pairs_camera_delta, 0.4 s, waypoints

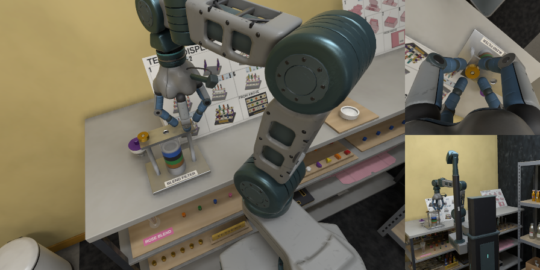R -45 -43 583, 11 71 69, -98 21 -6, 37, tips 0 -28 157, 28 0 158, 0 28 157, -28 0 157. Base. Camera 553, -11 -71 -69

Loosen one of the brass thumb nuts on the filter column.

position x=+0 y=+0 z=-1 rotation rx=+5.7 ry=+37.2 rz=+36.0 grip=+1 thumb thumb_x=+0 thumb_y=+0 thumb_z=+0 index index_x=+0 index_y=+0 index_z=+0 middle middle_x=+0 middle_y=+0 middle_z=+0 ring ring_x=+0 ring_y=+0 ring_z=+0 | base forward=+0 left=+0 turn_left=+0.0
